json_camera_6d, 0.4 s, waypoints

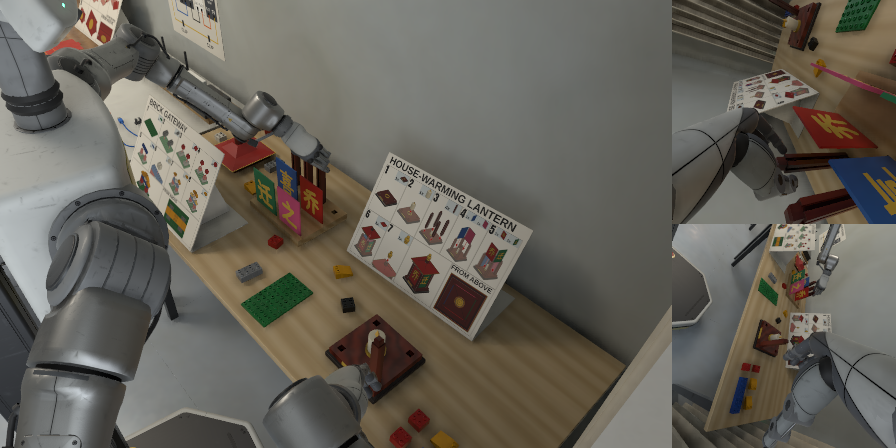R 46 287 726, 51 67 54, -17 -54 83, 104, tips 9 -10 133, 25 112 135, 7 113 135, -11 113 131. L -46 -169 1488, 45 34 83, -65 -50 56, 21, tips 14 -25 134, 16 -77 135, 7 -47 80, -11 -43 71. Base. Camera 1031, 1 -74 -67
{"right": {"position": [0.046, 0.287, 0.726], "rotation": [-0.843, 0.513, 0.162, -0.169, -0.539, 0.825], "gripper": 0.104, "thumb": [0.009, -0.010, 0.133], "index": [0.025, 0.112, 0.135], "middle": [0.007, 0.113, 0.135], "ring": [-0.011, 0.113, 0.131]}, "left": {"position": [-0.046, -0.169, 1.488], "rotation": [-0.609, 0.793, 0.004, -0.654, -0.505, 0.563], "gripper": 0.021, "thumb": [0.014, -0.025, 0.134], "index": [0.016, -0.077, 0.135], "middle": [0.007, -0.047, 0.080], "ring": [-0.011, -0.043, 0.071]}, "base": [0.000, 0.000, 0.000]}

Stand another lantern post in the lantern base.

{"right": {"position": [0.046, 0.288, 0.725], "rotation": [-0.843, 0.513, 0.163, -0.169, -0.538, 0.826], "gripper": 0.104, "thumb": [0.009, -0.010, 0.133], "index": [0.025, 0.112, 0.135], "middle": [0.007, 0.113, 0.135], "ring": [-0.011, 0.113, 0.131]}, "left": {"position": [-0.046, -0.161, 1.495], "rotation": [-0.609, 0.793, 0.005, -0.657, -0.508, 0.558], "gripper": 0.009, "thumb": [0.015, -0.031, 0.133], "index": [0.017, -0.070, 0.134], "middle": [0.007, -0.047, 0.081], "ring": [-0.011, -0.043, 0.070]}, "base": [0.000, 0.000, 0.000]}
